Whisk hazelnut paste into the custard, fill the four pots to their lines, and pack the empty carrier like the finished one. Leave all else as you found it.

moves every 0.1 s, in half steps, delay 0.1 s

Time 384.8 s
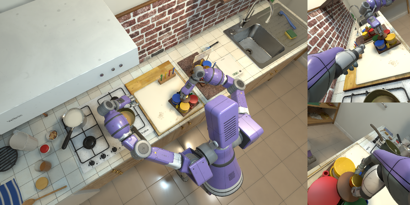C567 R569817397500600501422501438028t514526624i524569625m506568624r490540563e652788398 L467778359508600505435509424000t565405580i523420605m505416611r487421606e490750287

R500500500499614501500
R500500500499612501500t503516496r500500497
R499500499499610501500
R499500499500608500500
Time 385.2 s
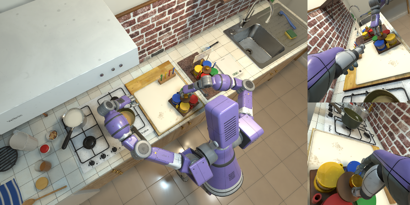C567 R569817396501600501401500514027t514526624i524569625m507568624r490540559e665785396 L467778359508600505435509424000t565405580i523420605m505416611r487421606e490750287

R499500499500612500500r500501498
R497500500500614500500e425488517
R497500500500602500500
R497500500500568500500t505517496r500501499
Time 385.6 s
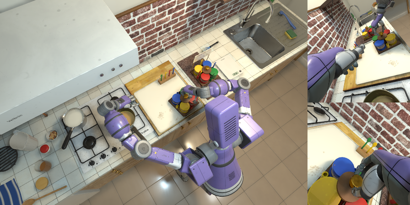C567 R569817396500600500440500580027t513526624i524568625m506568624r490541557e658783398 L467778359508600505435509424000t565405580i523420605m505416611r487421606e490750287

R499500501501534499500
R499500501501512499500
Rr499501499
hold
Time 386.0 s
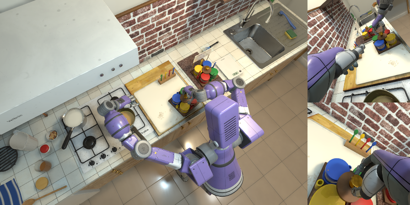C567 R569817396500600501460499592027t514525624i524568625m506567624r490542557e649783399 L467778359508600505435509424000t565405580i523420605m505416611r487421606e490750287

hold
R499500504t503511497i499495499m500497499
R497500506499500499500t501502500i500499500m500499500r501500500
R497500506499492499500t500499500i500501500m500501500
